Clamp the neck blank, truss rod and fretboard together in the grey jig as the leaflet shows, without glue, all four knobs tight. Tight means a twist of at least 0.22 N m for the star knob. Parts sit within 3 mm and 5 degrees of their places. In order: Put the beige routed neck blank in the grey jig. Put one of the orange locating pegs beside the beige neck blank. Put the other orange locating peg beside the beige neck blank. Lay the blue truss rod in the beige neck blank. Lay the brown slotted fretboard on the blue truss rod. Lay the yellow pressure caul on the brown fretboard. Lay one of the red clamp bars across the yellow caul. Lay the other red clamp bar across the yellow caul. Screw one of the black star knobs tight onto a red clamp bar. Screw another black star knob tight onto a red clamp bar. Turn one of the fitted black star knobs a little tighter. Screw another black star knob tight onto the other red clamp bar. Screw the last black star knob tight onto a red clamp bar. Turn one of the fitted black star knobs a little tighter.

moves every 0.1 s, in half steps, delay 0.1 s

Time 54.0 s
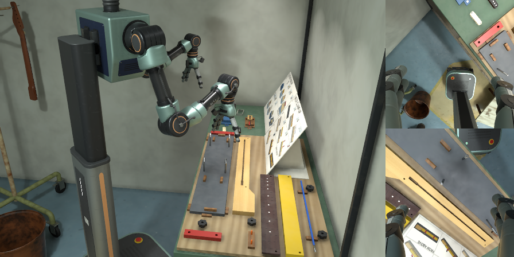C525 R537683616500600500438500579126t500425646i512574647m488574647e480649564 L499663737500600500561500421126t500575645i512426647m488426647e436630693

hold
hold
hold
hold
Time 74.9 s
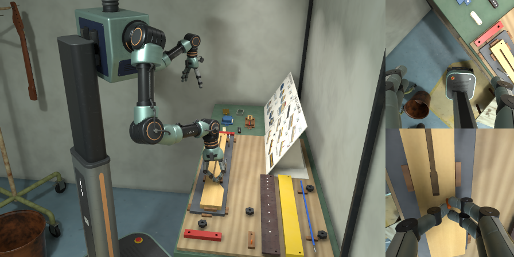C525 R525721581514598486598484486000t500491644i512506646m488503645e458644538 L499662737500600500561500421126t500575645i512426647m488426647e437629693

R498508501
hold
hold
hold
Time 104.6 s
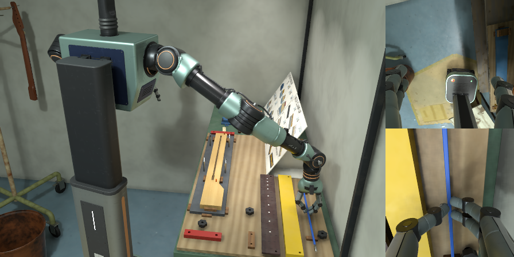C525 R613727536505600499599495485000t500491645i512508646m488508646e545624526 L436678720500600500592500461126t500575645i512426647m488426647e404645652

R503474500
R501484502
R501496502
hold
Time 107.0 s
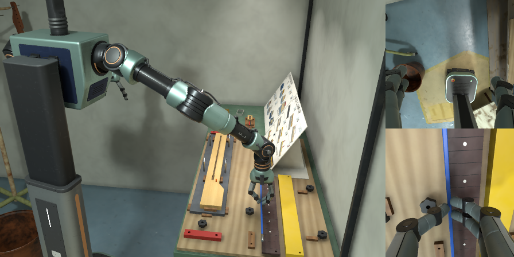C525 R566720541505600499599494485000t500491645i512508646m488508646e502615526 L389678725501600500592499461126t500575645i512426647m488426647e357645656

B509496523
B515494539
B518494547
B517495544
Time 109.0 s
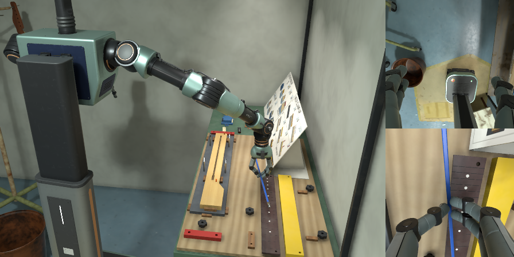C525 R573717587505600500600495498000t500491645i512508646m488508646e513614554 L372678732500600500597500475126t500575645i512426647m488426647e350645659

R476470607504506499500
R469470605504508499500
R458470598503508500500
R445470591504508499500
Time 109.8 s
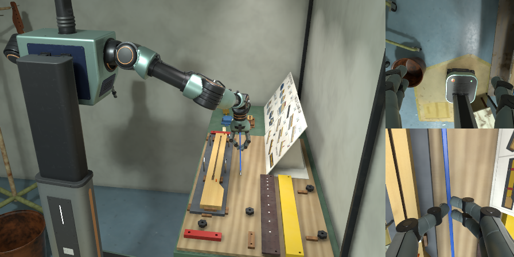C525 R551704629507600505599494487000t500491645i512508646m488508646e514617559 L372678732500600500597500475126t500575645i512426647m488426647e350645659

R402498551503506500500
R410528544503504500500
R425554538
R450558525501502502500
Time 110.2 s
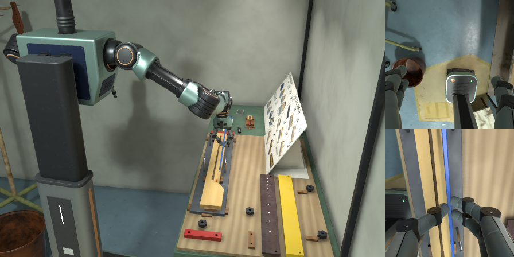C525 R533709638506600506599495484000t500491645i512508646m488508646e506632561 L372678732500600500597500475126t500575645i512426647m488426647e350645659

R472550513
R487528503
R493510498
hold
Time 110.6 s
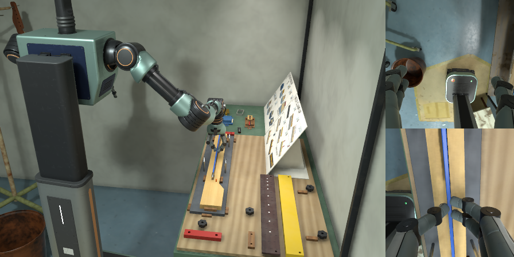C525 R529716640506600506598495483000t500491645i512508646m488508646e501640563 L372678732500600500597500475126t500575645i512426647m488426647e350645659

hold
hold
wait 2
R495496497
hold
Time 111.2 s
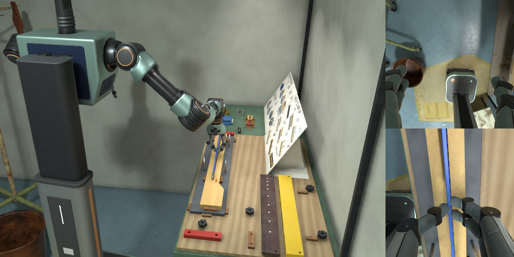C525 R529716640506600506599495483000t500491645i512508646m488508646e501639562 L372678732500600500597500475126t500575645i512426647m488426647e350645659

R497496497
hold
hold
R500510503499500498500
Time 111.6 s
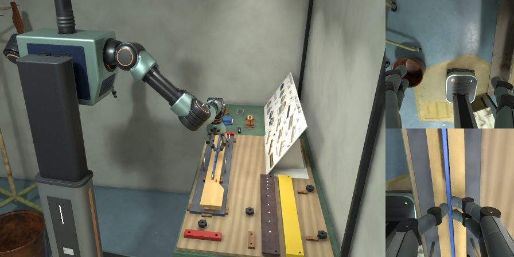C525 R529716640506600506598495483000t500491645i512508646m488508646e501639562 L372678732500600500597500475126t500575645i512426647m488426647e350645659

R501516504
R500512503
R500504500500500500500
hold
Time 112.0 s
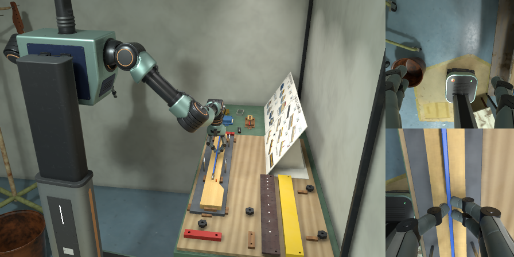C525 R529718640506600506598495483000t500491645i512508646m488508646e499641564 L372678732500600500597500475126t500575645i512426647m488426647e350645659

hold
R497502500
R496504501
R496504501
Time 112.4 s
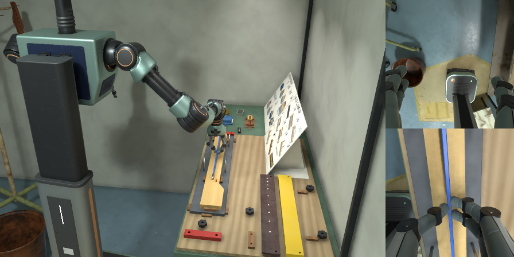C525 R529718641506600506598495483000t500491645i512508646m488508646e499642564 L372678732500600500597500475126t500575645i512426647m488426647e350645659

R499504498
R500506497
R499506498
R499506498
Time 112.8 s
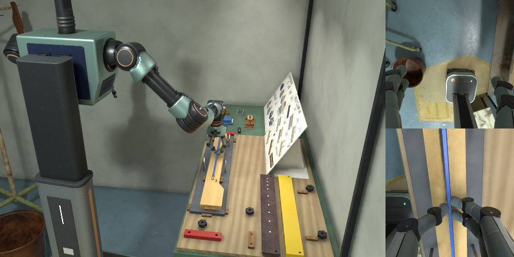C525 R529720641506600506598495483000t500491645i512508646m488508646e498643565 L372678732500600500597500475126t500575645i512426647m488426647e350645659

R499506498
R499508498
R497510500
hold
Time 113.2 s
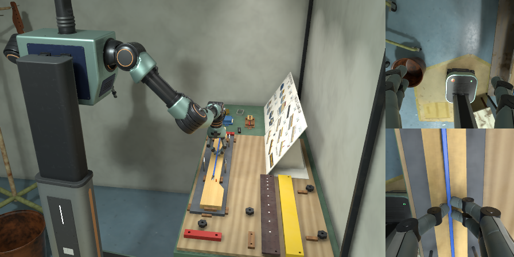C525 R530721641506600506598495483000t500491645i512508646m488508646e497644565 L372678732500600500597500475126t500575645i512426647m488426647e350645659

R496502498
hold
R497502497500502500500
hold
hold
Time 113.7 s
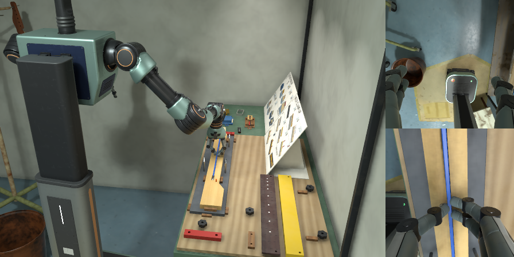C525 R529722641506600506598495483000t500491645i512508646m488508646e497644565 L372678732500600500597500475126t500575645i512426647m488426647e350645659

Rt500515492i500487494m500487494
Rt500505498i500495498m500495498
Rt500499500i500501500m500501500
Rt500498500i500502500m500502500
Rt500497500i500503500m500503500
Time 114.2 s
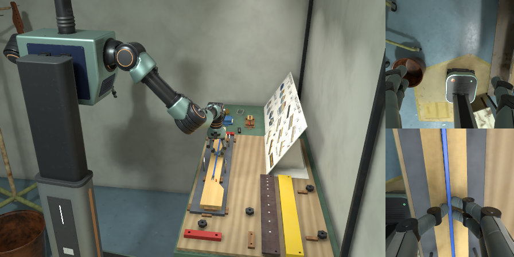C525 R530722641506600506598495483003t500490645i512510647m488510646e497644566 L372678732500600500597500475126t500575645i512426647m488426647e350645659

R497502500t500495500i500503500m500504500
hold
Rt500495501m500503500
R499498498
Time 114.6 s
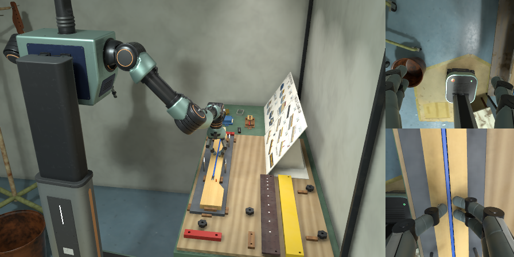C525 R529722641506600505598495483009t500487644i512513647m488513646e497644566 L372678732500600500597500475126t500575645i512426647m488426647e350645659

R499486498498500501500
R499474498497500503500i500501499
R500472500493500508500i500502500
R498478501490500510500
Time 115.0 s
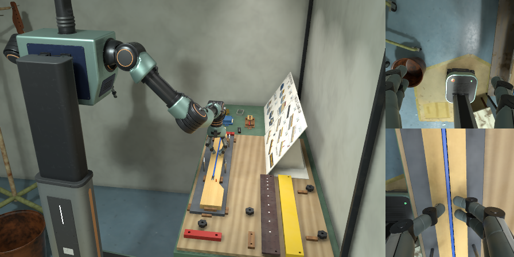C525 R529719641505600504598496483013t500484645i512513646m488515646e499643565 L372678732500600500597500475126t500575645i512426647m488426647e350645659

R498486501
Rm500501500
hold
hold
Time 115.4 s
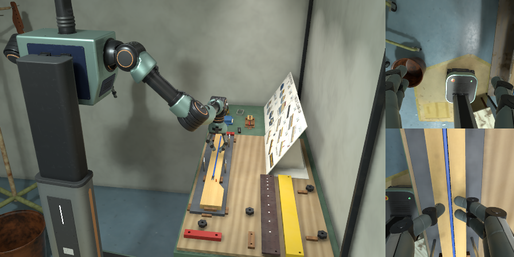C525 R529716641501600500599499483014t500484645i512515647m488515646e500642568 L372678732500600500597500475126t500575645i512426647m488426647e350645659

R504502476500494500500t500491500i500509500m500509500
R511504453500490500500t500483500i500518500m500517500
R518506427500482500500t500476500i500524500m500524500
R523506407500474500500t500479500i500521500m500521500
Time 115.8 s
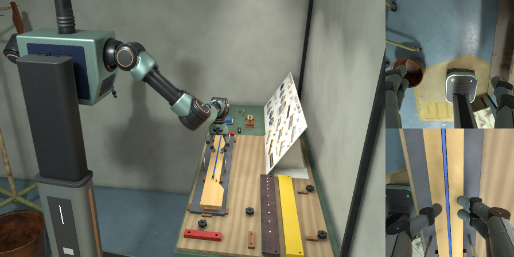C525 R531716636501600500599499486029t500476645i512522647m488523646e502639564 L372678732500600500597500475126t500575645i512426647m488426647e350645659

R525506397501470502500t500487500
R525508397501470502500
R523514407500474500500
R520524417500478500500
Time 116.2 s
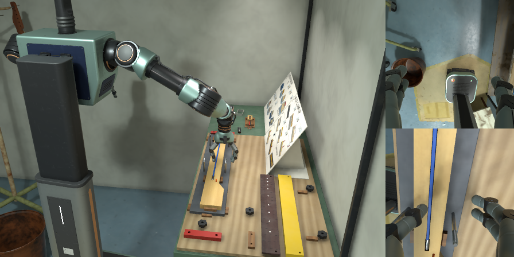C525 R536718616500600500600500507069t500456645i512542647m488543646e511618553 L373678731500600500597500475126t500575645i512426647m488426647e350645659

R513534443500486500500
R506538469500492500500
R500526487
R500524487
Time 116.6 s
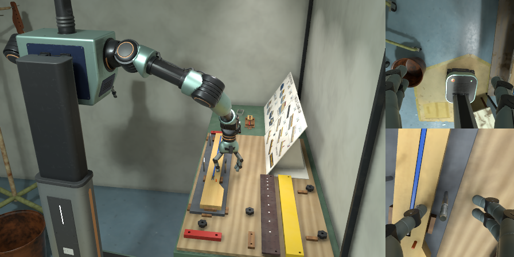C525 R539723605499600501598501519070t500456644i512543647m488543646e512613550 L372678732500600500597500475126t500575645i512426647m488426647e350645659

hold
Rt500499502
Rt500498502 L503498497
R500512487e491504492 L503488497e500488503
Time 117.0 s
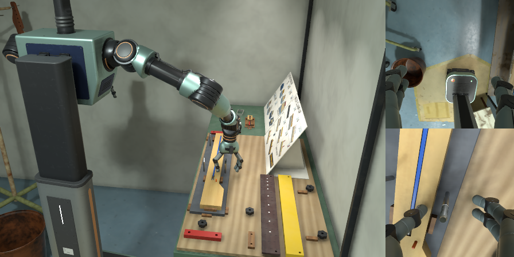C525 R539723605497600501598503518070t500456644i512543647m488543646e512614551 L372678732500600500597500475126t500575645i512426647m488426647e350645659

R500496487e491488492 L502474499e500472503
R501478489e492472493 L500462497e500458503
R499466496e497462497 L497460497e500456503
R496470498t500501500e500470500 L495472497e501468502
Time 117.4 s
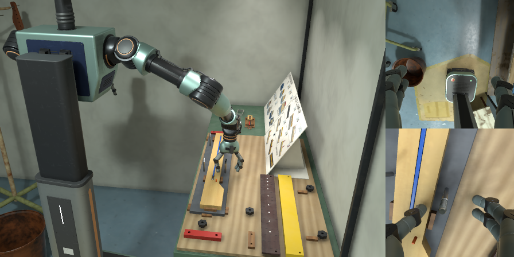C525 R540720603499600500598501518071t500454646i512543647m488543646e511609549 L373672732500600500597500475126t500575645i512426647m488426647e350638659

R496486501 L494490499
Rt500501499
hold
hold
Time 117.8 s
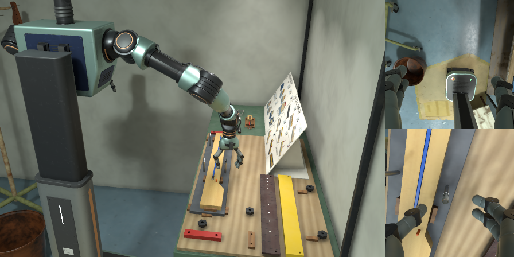C525 R539717603500600500598500518070t500456646i512543647m488543646e511607549 L372669732500600500597500475126t500575645i512426647m488426647e350636659

hold
B500499499
B502492489
B505480473
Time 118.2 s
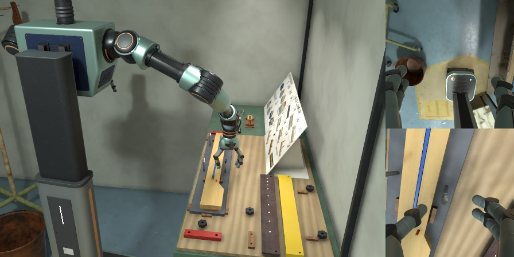C525 R540717603500600500598500518070t500456645i512543647m488543646e511607549 L373669732500600500597500475126t500575645i512426647m488426647e350636659

B507466455
B508457443
B509451436
B509450435
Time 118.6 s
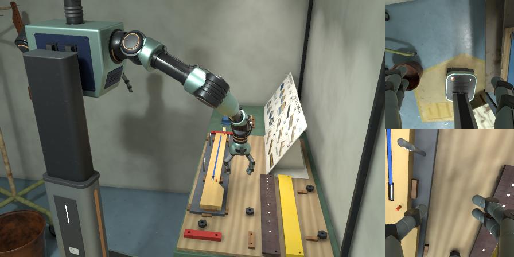C525 R557717579500600500600500504070t500456645i512543647m488543646e523607526 L410669730500600500592500462126t500575645i512426647m488426647e382636662

B508453439
B507463449
B505475464
B502488482
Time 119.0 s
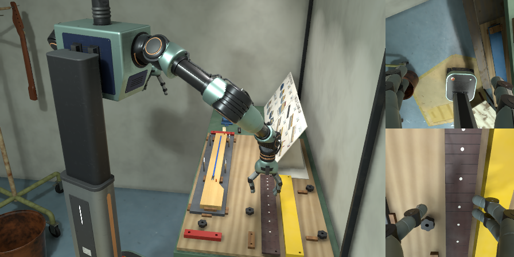C525 R573717550500600501599500489070t500456645i512543647m488543646e529607508 L450669722500600500586500448126t500575645i512426647m488426647e408636660

hold
hold
hold
hold
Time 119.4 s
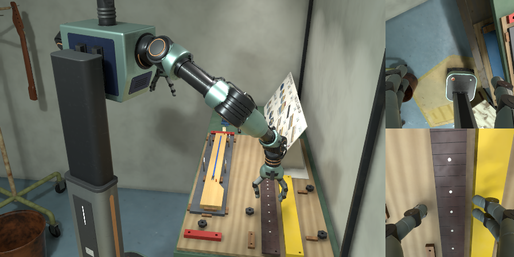C525 R575717545500600500599500486070t500456645i512543647m488543646e530607503 L457669721500600500584500446126t500575645i512426647m488426647e413636659

hold
hold
hold
hold
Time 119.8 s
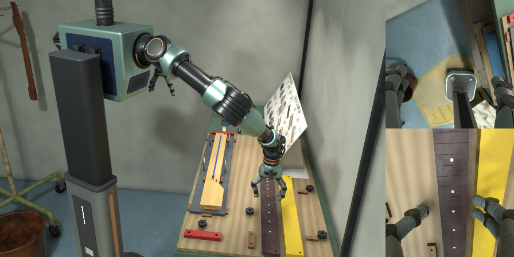C525 R574717544500600500599500486070t500456645i512543647m488543646e530607503 L457669720500600500584500446126t500575645i512426647m488426647e413636659

hold
hold
R498518494
R501536489500502500500
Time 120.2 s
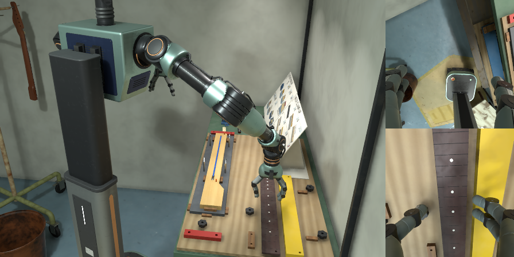C525 R574717545500600500599500486070t500456645i512543647m488543646e529609503 L457669720500600500584500446126t500575645i512426647m488426647e413636659

R501550489
R501552492
R496544495
R497528500
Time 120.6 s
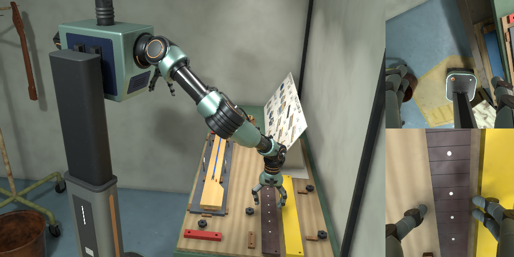C525 R575726543500600500599500485070t500456645i512543647m488543646e524620505 L457669720500600500584500446126t500575645i512426647m488426647e413636659

R497514500
R499506498
Ri500501500
R499504498m500501501
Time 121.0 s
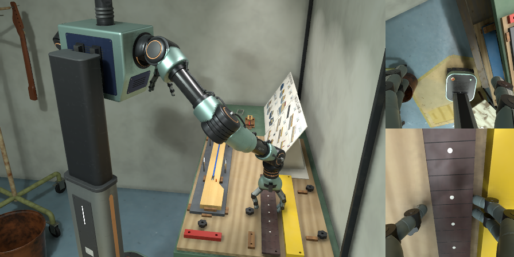C525 R575729543501600500599499485070t500456645i512543647m488543646e522624507 L457669720500600500584500446126t500575645i512426647m488426647e413636659

Ri500502500m500502501
Rt500505500i500499500m500495500
Ri500499500m500499500
Rt500505500i500499500m500501500
Rt500505500i500501500m500501500
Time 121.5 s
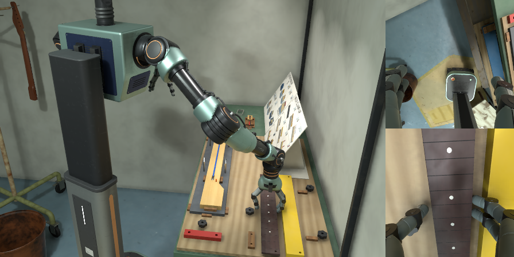C525 R575730543501600500599499485065t500459645i512542647m488541647e522624507 L457669720500600500584500446126t500575645i512426647m488426647e413636659

Rt500505500
Rt500505500m500501500
Rt500505500
Rt500503500i500497500m500497500
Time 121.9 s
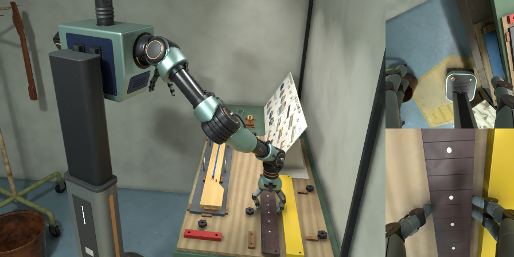C525 R574730543500600500599500485059t500465645i512542646m488542647e522624507 L457669720500600500584500446126t500575645i512426647m488426647e413636659

Rt500511498i500490499m500490499
Rt500519495i500483498m500483498
R499496498t500522494i500482497m500482497
R499486498t500523493i500482497m500481497
R498476501t500523494i500482497
